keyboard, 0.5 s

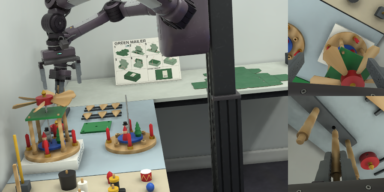R -470 518 2081, -15 97 -21, 81 0 -58, 14. L -317 328 1476, 0 100 0, -92 0 -39, 110. Base. Camera 649, -2 26 96, 100 9 0

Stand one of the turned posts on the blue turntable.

R> d58 r59 s67 e2 x14
